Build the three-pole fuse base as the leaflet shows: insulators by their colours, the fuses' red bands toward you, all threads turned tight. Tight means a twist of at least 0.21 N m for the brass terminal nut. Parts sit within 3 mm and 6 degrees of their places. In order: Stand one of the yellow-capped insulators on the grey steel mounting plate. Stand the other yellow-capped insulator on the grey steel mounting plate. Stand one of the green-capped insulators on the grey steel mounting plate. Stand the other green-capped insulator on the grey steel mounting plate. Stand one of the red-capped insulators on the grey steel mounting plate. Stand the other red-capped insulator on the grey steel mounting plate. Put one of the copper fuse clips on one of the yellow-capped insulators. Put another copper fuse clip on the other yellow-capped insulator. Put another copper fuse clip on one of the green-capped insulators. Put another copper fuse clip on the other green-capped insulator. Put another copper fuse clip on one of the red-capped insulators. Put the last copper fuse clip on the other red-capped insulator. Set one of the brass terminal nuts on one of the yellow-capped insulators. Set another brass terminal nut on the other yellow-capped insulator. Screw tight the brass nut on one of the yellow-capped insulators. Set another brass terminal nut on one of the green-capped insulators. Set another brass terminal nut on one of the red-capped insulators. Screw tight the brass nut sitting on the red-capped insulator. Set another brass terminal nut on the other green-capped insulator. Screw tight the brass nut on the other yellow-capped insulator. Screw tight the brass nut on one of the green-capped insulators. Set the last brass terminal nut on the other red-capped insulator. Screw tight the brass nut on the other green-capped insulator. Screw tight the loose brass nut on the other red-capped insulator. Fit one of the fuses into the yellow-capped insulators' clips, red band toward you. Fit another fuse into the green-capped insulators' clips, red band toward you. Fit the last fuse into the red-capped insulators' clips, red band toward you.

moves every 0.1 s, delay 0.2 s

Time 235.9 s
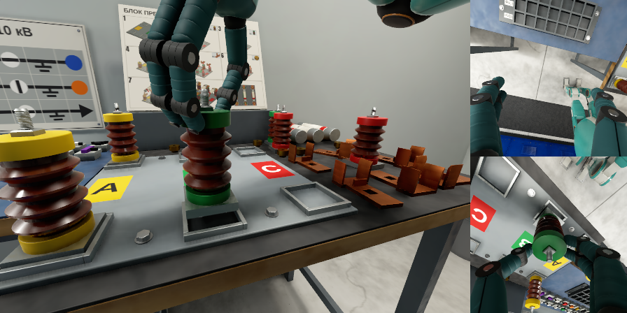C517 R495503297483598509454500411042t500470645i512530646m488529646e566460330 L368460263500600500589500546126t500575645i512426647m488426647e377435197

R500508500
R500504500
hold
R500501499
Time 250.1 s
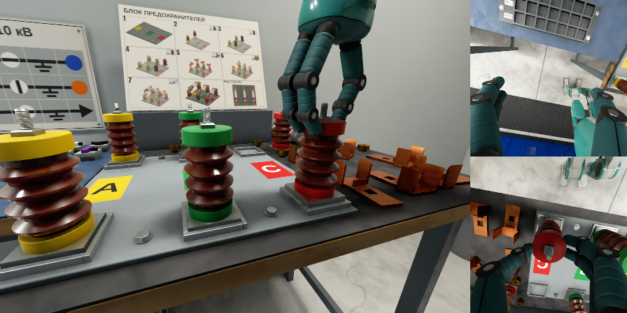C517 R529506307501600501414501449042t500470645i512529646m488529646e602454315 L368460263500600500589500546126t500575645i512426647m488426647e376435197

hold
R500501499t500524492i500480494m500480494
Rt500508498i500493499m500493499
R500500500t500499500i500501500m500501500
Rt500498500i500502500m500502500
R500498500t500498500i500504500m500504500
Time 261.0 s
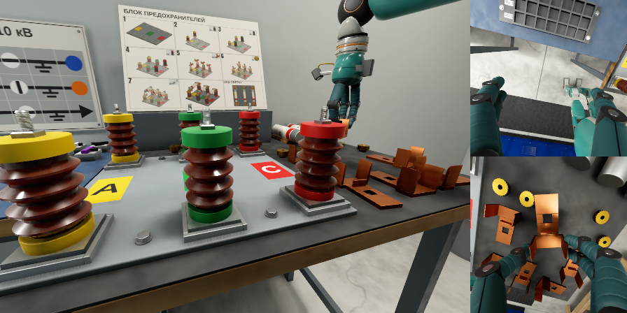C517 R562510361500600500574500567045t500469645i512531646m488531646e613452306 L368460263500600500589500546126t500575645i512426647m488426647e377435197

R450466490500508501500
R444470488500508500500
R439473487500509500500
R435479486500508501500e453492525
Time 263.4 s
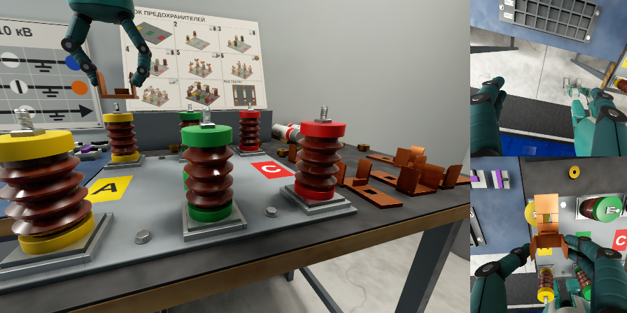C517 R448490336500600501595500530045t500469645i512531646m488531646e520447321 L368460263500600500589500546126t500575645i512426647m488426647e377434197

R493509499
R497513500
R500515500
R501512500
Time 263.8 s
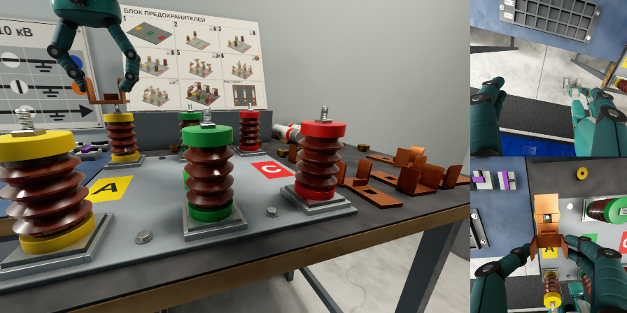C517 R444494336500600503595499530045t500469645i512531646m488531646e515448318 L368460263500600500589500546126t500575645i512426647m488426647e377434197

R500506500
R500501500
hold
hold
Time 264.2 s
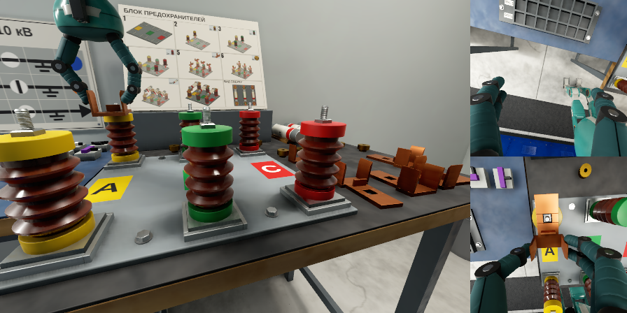C517 R444498335500600503596499530045t500469645i512531646m488531646e516451319 L368460263500600500589500546126t500575645i512426647m488426647e377434197

hold
Rt500524492i500480495m500480495
Rt500508498i500493499m500493499
Rt500499500i500501500m500501500
R500497500t500498500i500502500m500502500
R500489500t500497500i500503500m500503500
R502479499500499500500t500501500i500501500m500501500
R511475498500496500500t500496500i500504500m500504500
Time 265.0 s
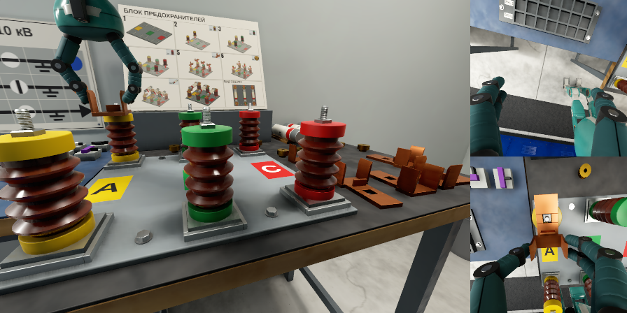C517 R444497336500600503596499530050t500466645i512533647m488533647e516451319 L368460263500600500589500546126t500575645i512426647m488426647e377434197

R525479498500493500500
R544490498499489500500
R560502497499485499500t500497500
R568511496499482499500
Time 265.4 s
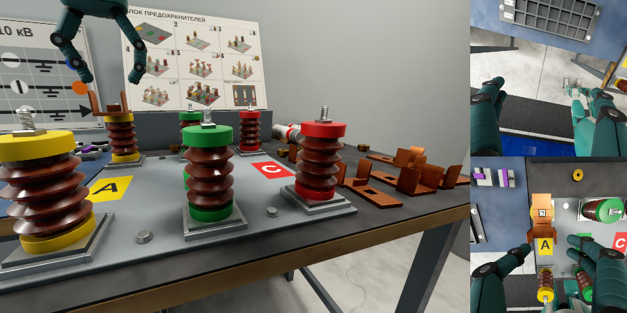C517 R449488335500600503594499535055t500464645i512536647m488536647e521446321 L368460263500600500589500546126t500575645i512426647m488426647e377434197

R568514495499481499500
R568516495499480499500
R568517495499479499500t500500501e572505498
R568516495499478499500e570505491
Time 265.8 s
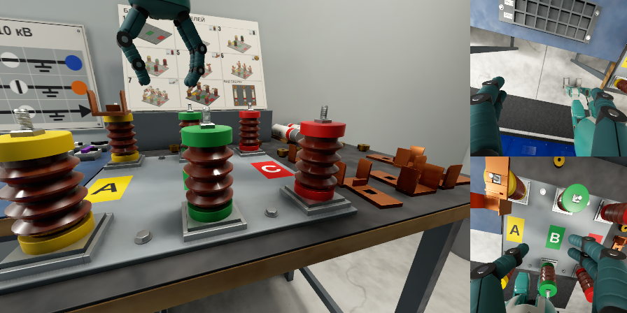C517 R477491333500600502582499557059t500461645i512537646m488537646e549449329 L368460263500600500589500546126t500575645i512426647m488426647e377434197

R568516495499478499500e568504484
R568516495499478499500e568500476
R568516495499478499500
R568516495499478498500
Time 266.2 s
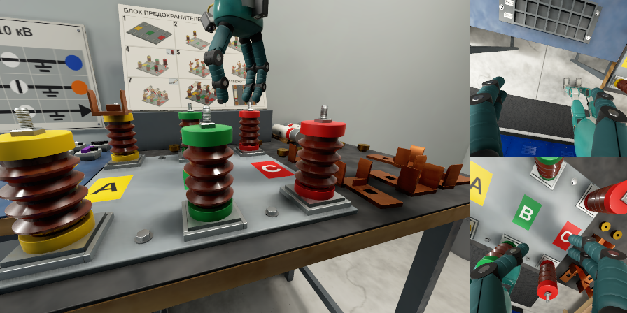C517 R507498331499600502559499581059t500461646i512537646m488537646e580451326 L368460263500600500589500546126t500575645i512426647m488426647e377434197

R568515495499478498500
R568515494499478499500
R568515494499478499500
R568515495499479499500
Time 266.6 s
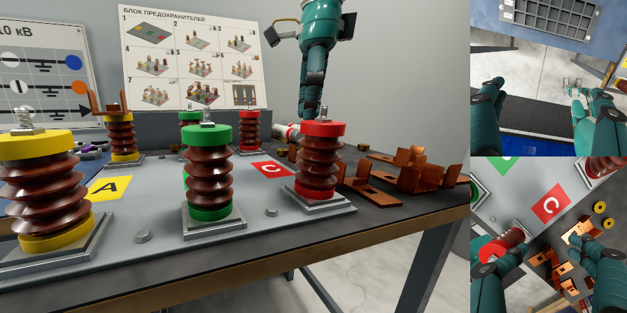C517 R537505329500600501529499596059t500461646i512537646m488537646e609448309 L368460263500600500589500546126t500575645i512426647m488426647e377434197

R568515495499481499500e524476441
R567515495499482499500e517481446
R563514495499484500500e510485454
R549511496499488500500e505490468
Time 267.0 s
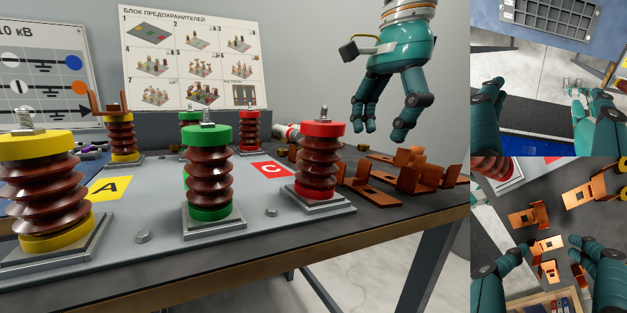C517 R566512326500600500499500600059t500461646i512537646m488537646e624437282 L368460263500600500589500546126t500575645i512426647m488426647e377434197

R531506497500493499500e503495481
R515503499
hold
hold
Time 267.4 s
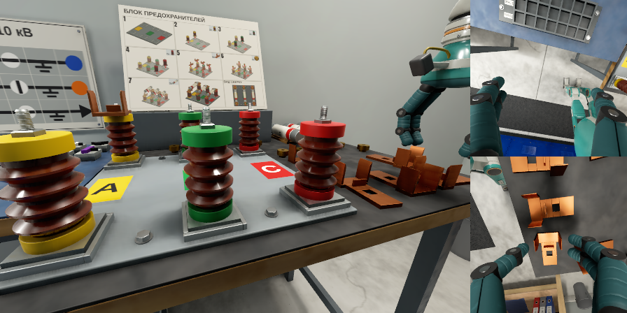C517 R587517325500600499482500598059t500461646i512537646m488537646e627433267 L368460263500600500589500546126t500575645i512426647m488426647e377434197

hold
R500511500500499500500
R500522501
R500523501
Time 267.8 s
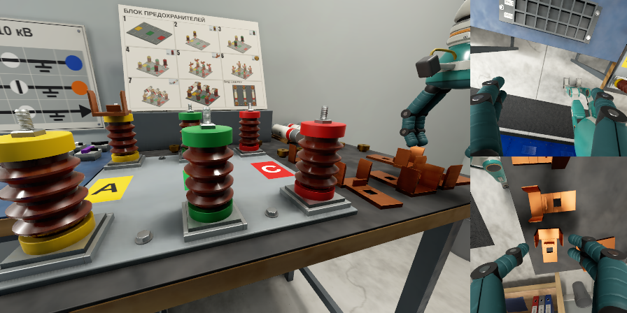C517 R589517325500600500481500598059t500461646i512537646m488537646e627433267 L368460263500600500589500546126t500575645i512426647m488426647e377434197

R500518501t500504500i500496500m500496500
R500510500t500505500i500495500m500495500
R500504500t500505500
Rt500505500i500495500m500495500
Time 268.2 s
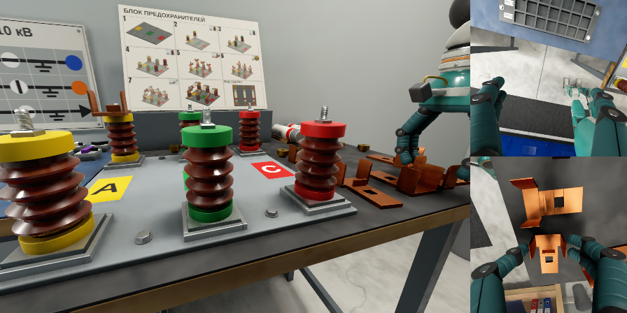C517 R589526325500600499480501598057t500462646i512536647m488536647e627433271 L368460263500600500589500546126t500575645i512426647m488426647e377434197

Rt500501500i500495500m500495500
Ri500499500m500495500
Rt500513497i500492498m500492498
Rt500526492i500483496m500484496
Rt500535487i500476493m500476493
R500498500i500476493m500476493
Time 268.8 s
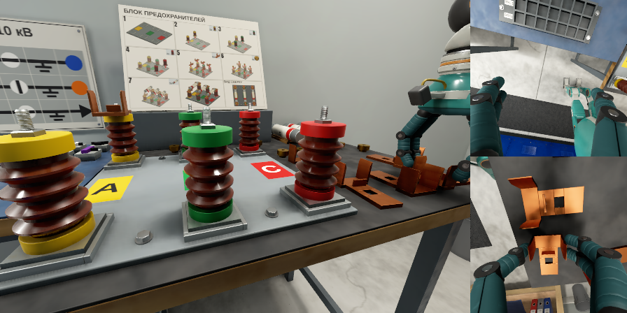C517 R589527325500600500480500598049t500465646i512532647m488531647e627433271 L368460263500600500589500546126t500575645i512426647m488426647e377434197

R500489500500501500500t500533487i500474492m500474492
R498476499500504500500
R494458498500508500500
R487445497500512500500e502498487
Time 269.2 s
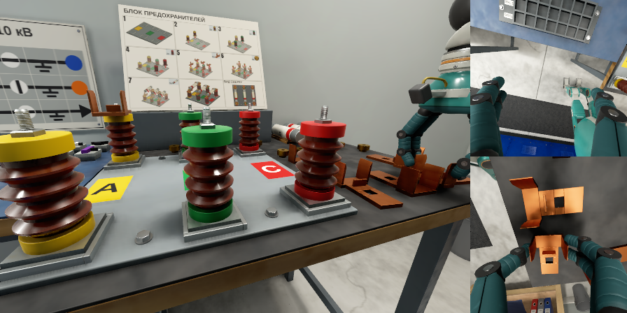C517 R589525325500600500481500598045t500469645i512531646m488531646e627433270 L368460263500600500589500546126t500575645i512426647m488426647e377434197

R479444495500515500500e501500495
R471450494500515500500e499501505
R462459492500515500500
R455467491500516500500
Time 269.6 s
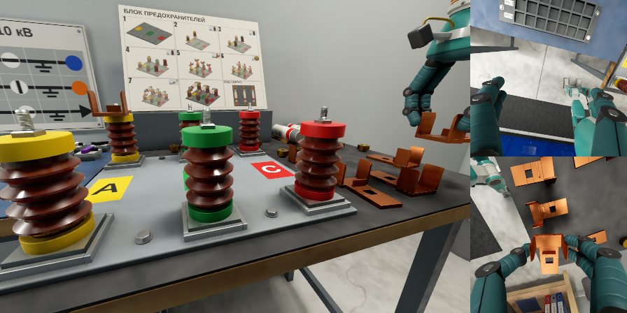C517 R583504324500600500498500600045t500469645i512531646m488531646e627432265 L368460263500600500589500546126t500575645i512426647m488426647e377434197

R447474489500518500500
R440480488500520500500
R437486488500521501500
R436491487500522501500e462532577
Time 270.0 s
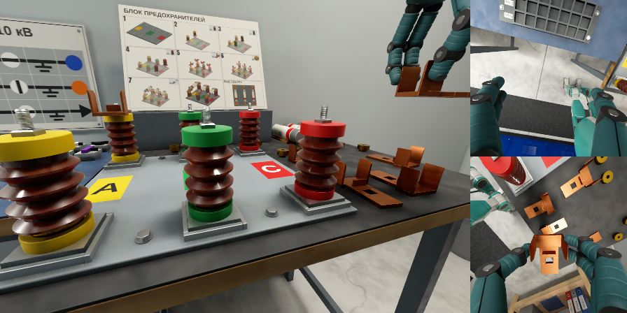C517 R564489320500600500522500598045t500469645i512531646m488531646e625434277 L368460263500600500589500546126t500575645i512426647m488426647e377434197

R435496487500522501500e447528574
R433499486500522501500e435519564 Le499503501
R432502486500522501500e428512552
R431504485500522501500e425505540
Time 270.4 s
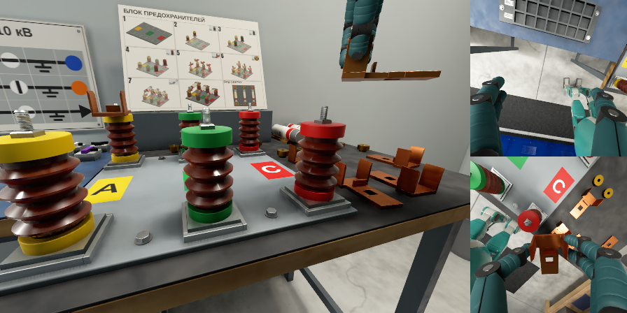C517 R536485314500600500551500586045t500469645i512531646m488531646e608446308 L368460263500600500589500546126t500575645i512426647m488426647e377434197

R432505485500522501500e430494526
R433505485500521501500e432490516
R434505485500519501500e431494510
R434506486499518501500e432499504
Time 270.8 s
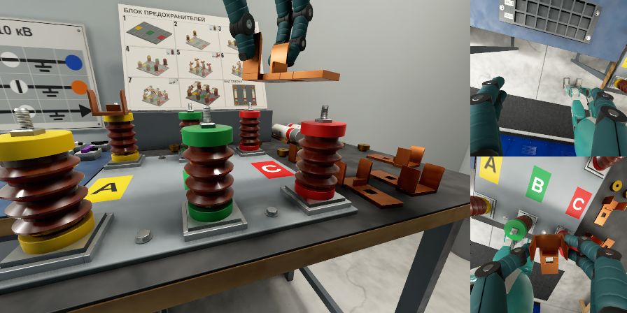C517 R507486307500600500576500565045t500469645i512531646m488531646e576447326 L368460263500600500589500546126t500575645i512426647m488426647e377435197

R435505486499518501500e434497497
R438505486500516501500e440497492
R452504489500511501500e454500491
R468502494500506501500e471498492
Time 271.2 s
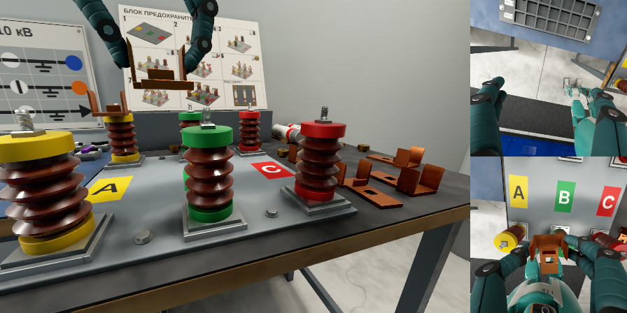C517 R478489301501600499591500541045t500469645i512531646m488531646e546445328 L368460264500600500589500546126t500575645i512426647m488426647e377435197

R485501498500503501500e487499496
R496500499
R500500500
hold
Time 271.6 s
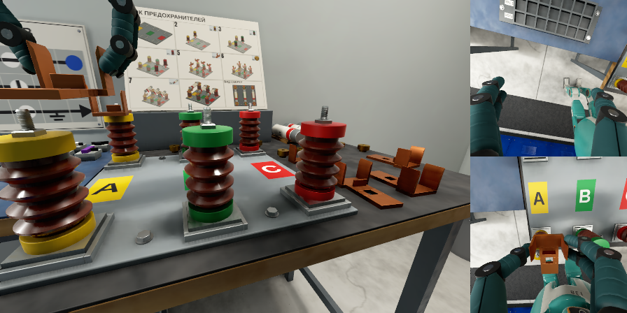C517 R463490297500600500595500530045t500469645i512531646m488531646e531444324 L368460263500600500589500546126t500575645i512426647m488426647e377435197

R499499500499500500500
R494500499
R489502497498499499500
R486503496498499498500
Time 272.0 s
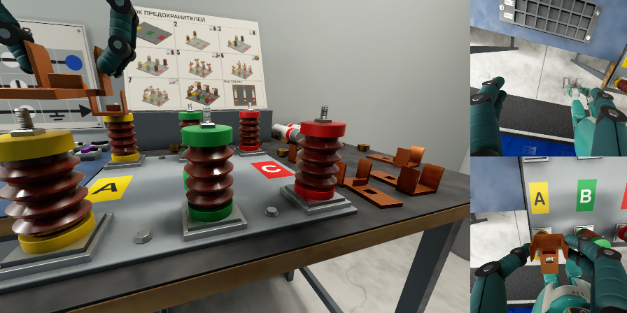C517 R463490297500600500595500530045t500469645i512531646m488531646e531445325 L368460263500600500589500546126t500575645i512426647m488426647e377435197

R487504496498499498500
R492508498
R497514499499500500500
R500515500
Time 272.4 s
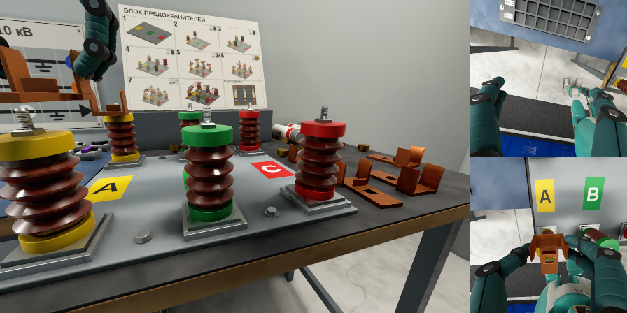C517 R457491296502600497595499531045t500469645i512531646m488531646e525446323 L368460263500600500589500546126t500575645i512426647m488426647e377435197

R500512500
R500507500
hold
Rt500532488
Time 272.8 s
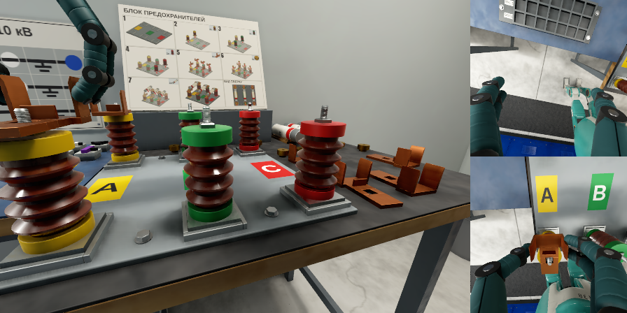C517 R457497296502600496595499532045t500469645i512531646m488531646e524449323 L368460263500600500589500546126t500575645i512426647m488426647e377435197

hold
Rt500526492i500479495m500478494
Rt500510498i500492499m500491499
Rt500499500i500501500m500501500
Rt500498500i500502500m500502500
R500499500t500497500i500503500m500503500
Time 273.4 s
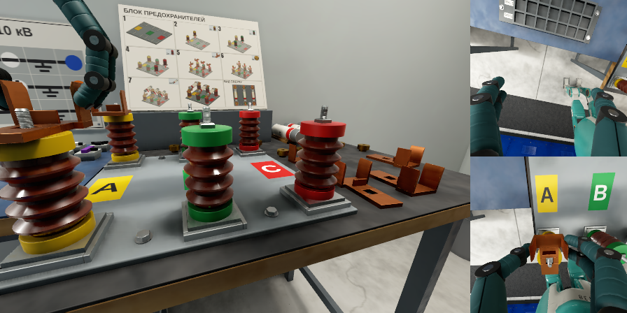C517 R457498296502600496595499532047t500468645i512532647m488532647e525449323 L368460263500600500589500546126t500575645i512426647m488426647e377435197

R500490500t500496500i500503500m500503500
R501480501
R511474502t500496500i500503500m500503500
R524475504
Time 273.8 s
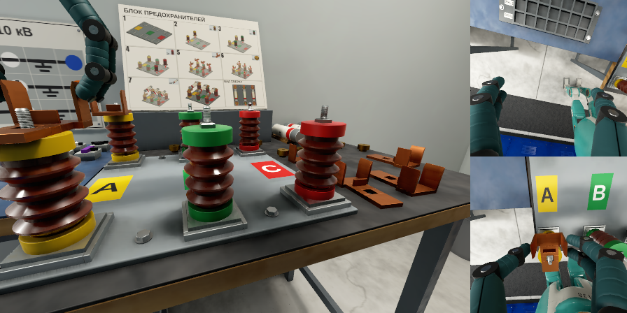C517 R457495296502600496595499532054t500464645i512535647m488535647e525449323 L368460263500600500589500546126t500575645i512426647m488426647e377435197

R543483508501501500500
R559493511
R567501512500501500500
R569505512500501500500e572504506
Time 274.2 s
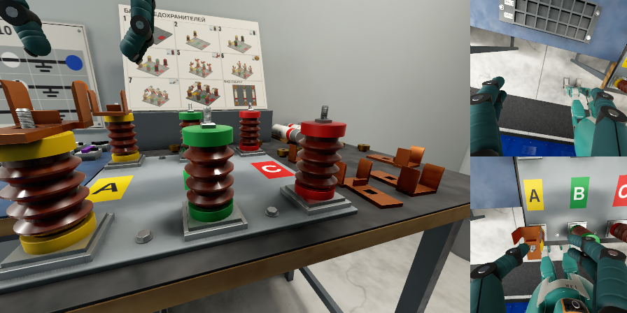C517 R471486298502600497595499531059t500461645i512537647m488537647e534444325 L368460263500600500589500546126t500575645i512426647m488426647e377435197

R569507512500501500500e574503498
R569507512500501500500e578501489
R569507512500501499500
R569507512500501499500
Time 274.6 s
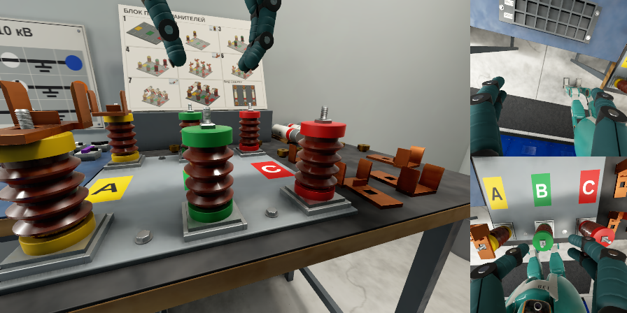C517 R500488304500600498596500529059t500461645i512537647m488537647e565445328 L368460263500600500589500546126t500575645i512426647m488426647e377435197

R568507512500502499500
R569507512
R568509511500501500500
R567511511
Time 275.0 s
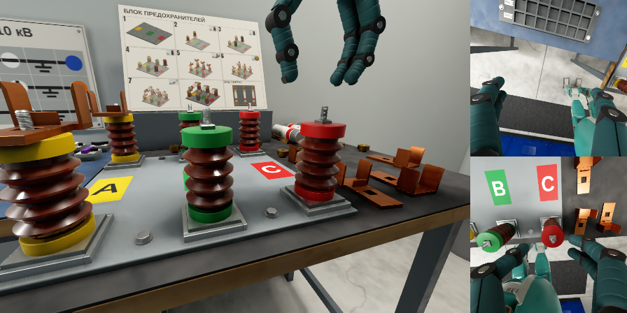C517 R530492309500600498596500527059t500461645i512537647m488537647e600446315 L368460263500600500589500546126t500575645i512426647m488426647e377435197

R566517512501501499500e540483426
R563524511501502499500e526488435
R553534509
R542542507
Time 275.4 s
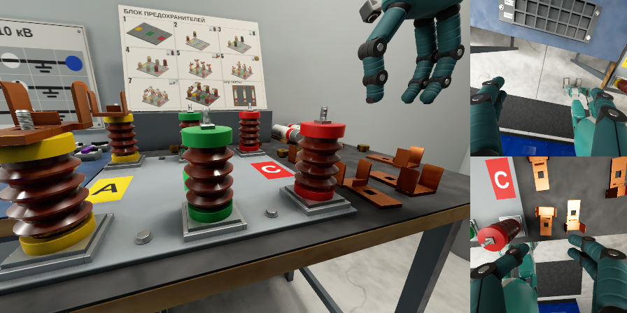C517 R559498314500600499597501525059t500461645i512537647m488537647e624438284 L368460263500600500589500546126t500575645i512426647m488426647e377435197

R525539505
R511529502
R503516500
R500505500
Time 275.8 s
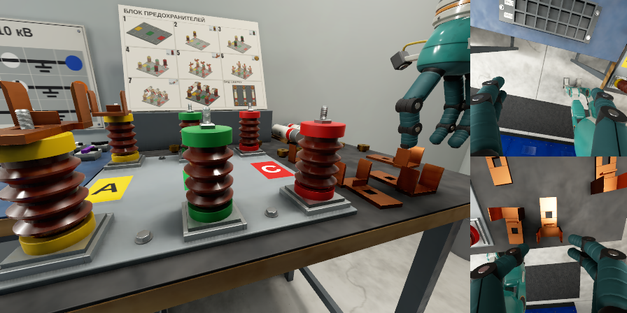C517 R574514317499600499597501524059t500461645i512537647m488537647e628435269 L368460263500600500589500546126t500575645i512426647m488426647e377435197

hold
hold
R499511500501501500500
R499521499
R500522499
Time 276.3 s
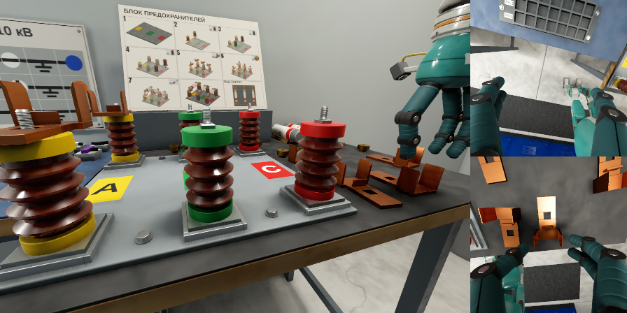C517 R575517317500600499597500524059t500461645i512537647m488537647e627435270 L368460263500600500589500546126t500575645i512426647m488426647e377435197

R500517500t500504500i500496500m500496500
R500510500t500505500i500495500m500495500
R500504500m500495500
Rt500505500i500495500m500495500
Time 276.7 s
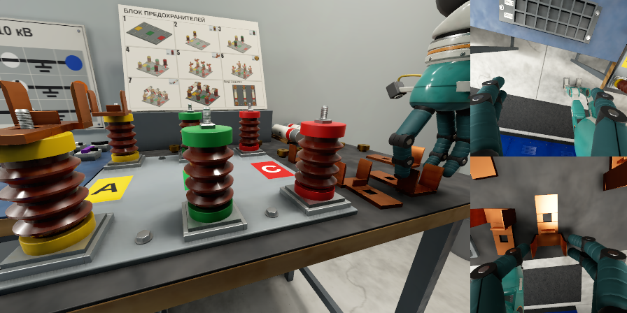C517 R574525317500600500597500523058t500462645i512537647m488537647e626435274 L368460263500600500589500546126t500575645i512426647m488426647e377435197

Rt500505500i500495500m500495500
Rt500501500i500499500m500499500
Rt500512497i500491498m500490498
Rt500524492i500482495m500481495
Rt500533488i500475493m500474492
R500498500
R499489500t500532488i500475493m500474492e503502495
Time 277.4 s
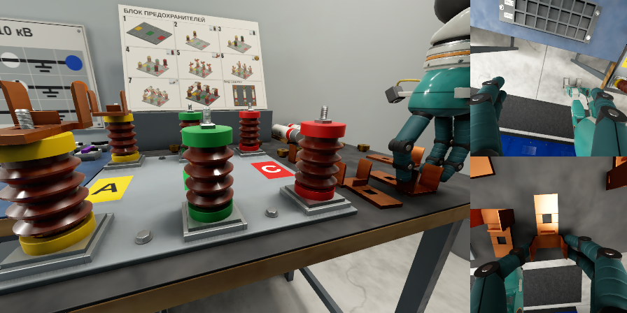C517 R574526317500600500597500523047t500468645i512531646m488531647e626435274 L368460263500600500589500546126t500575645i512426647m488426647e377435197

R497478501
R490466503i500474492
R479457507
R464456513500499500500
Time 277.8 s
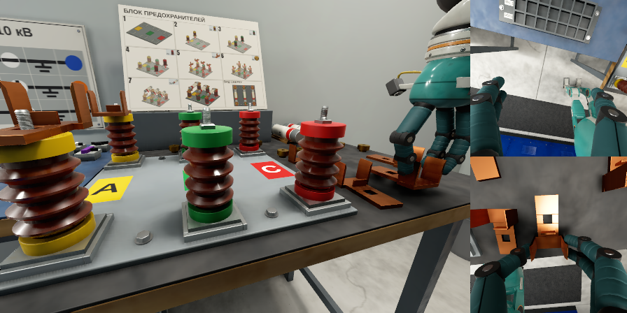C517 R574522317500600500597500523045t500469645i512531646m488531646e627436272 L368460263500600500589500546126t500575645i512426647m488426647e377435197

R452463517
R443472520500499500500
R439479521501499500500
R438484522501499500500
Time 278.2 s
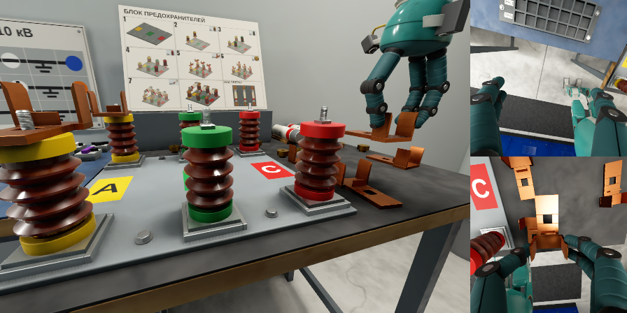C517 R560504322500600500597500525045t500469645i512531646m488531646e624439285 L368460263500600500589500546126t500575645i512426647m488426647e377435197

R437488522500499500500e447516557
R436490522500498501500
R436490522
R437491522501499500500
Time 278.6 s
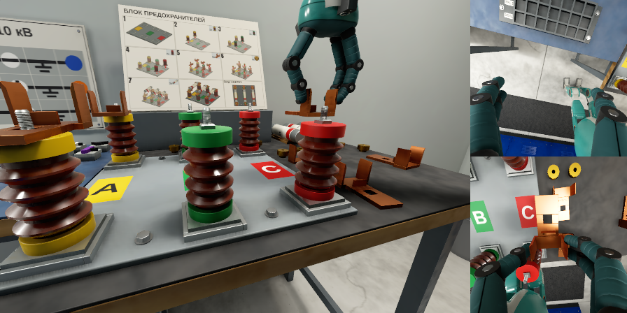C517 R533497331501600500597499526045t500469645i512531646m488531646e604447313 L368460263500600500589500546126t500575645i512426647m488426647e377435197

R437491522501499500500
R438491521
R442491519501498500500
R456493514e455493503
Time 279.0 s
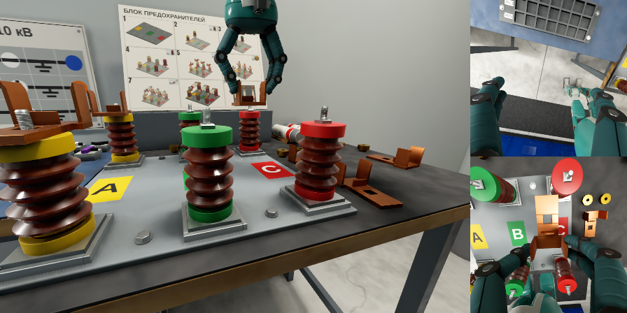C517 R505493341501600500596499528045t500469645i512531646m488531646e576451327 L368460263500600500589500546126t500575645i512426647m488426647e377435197

R472496509e474491499
R488498505e489495499
R497499502e497499500
Re500499500
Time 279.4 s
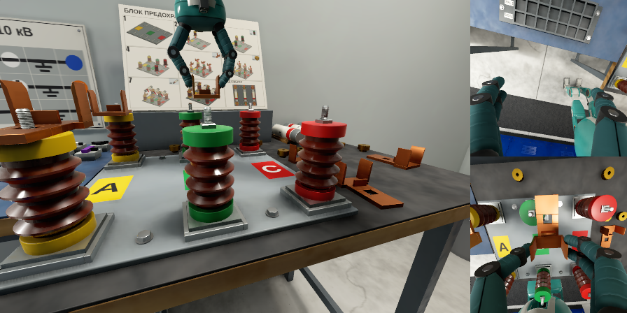C517 R485490348501600500596499529045t500469645i512531646m488531646e555449329 L368460263500600500589500546126t500575645i512426647m488426647e377435197

hold
hold
hold
hold
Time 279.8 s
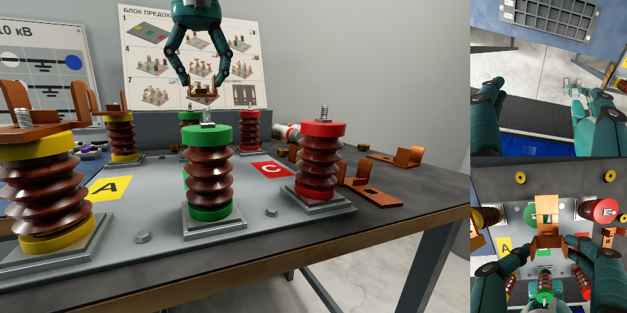C517 R484490348501600501596499530045t500469645i512531646m488531646e554448329 L368460263500600500589500546126t500575645i512426647m488426647e377435197

R494500498501500501500
R488501496502499501500
R486503495502499500500
R489505496502499500500
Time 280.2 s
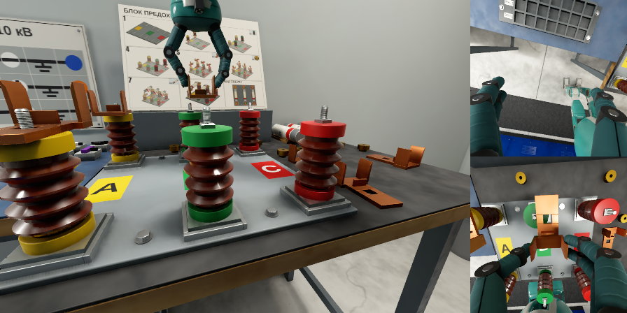C517 R483490348500600501596499529045t500469645i512531646m488531646e554448329 L368460263500600500589500546126t500575645i512426647m488426647e377435197

R494510498
R498514499
R500514500
R500512500
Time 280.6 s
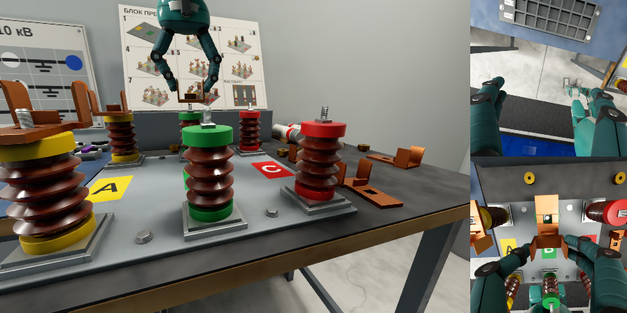C517 R479493346500600504595499531045t500469645i512531646m488531646e550449329 L368460263500600500589500546126t500575645i512426647m488426647e377435197

R500506500
R500502500
hold
hold
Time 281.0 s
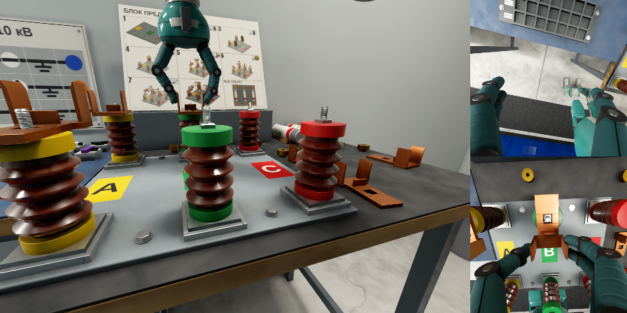C517 R479498346500600504595499531045t500469645i512531646m488531646e551452330 L368460263500600500589500546126t500575645i512426647m488426647e377435197

Rt500516496i500487497m500486497
Rt500500501i500499500m500499500
R500500500t500499500i500501500m500501500
R500498500t500498500i500503500m500503500
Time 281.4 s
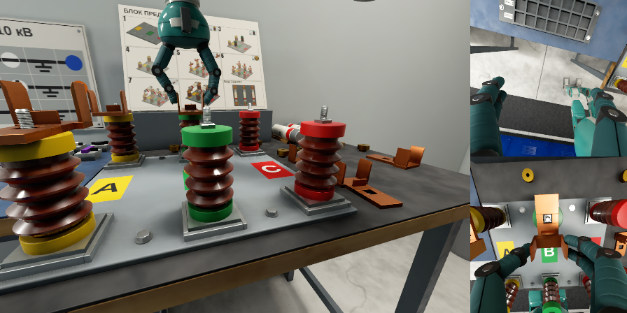C517 R479498346500600504595499531046t500469645i512531646m488531647e551452330 L368460263500600500589500546126t500575645i512426647m488426647e377435197

R500490500t500497499i500504500m500504500
R502479499t500500499i500501500m500500499
R509471497500501500500t500496500i500504500m500504500
R519471494i500503500e518479496
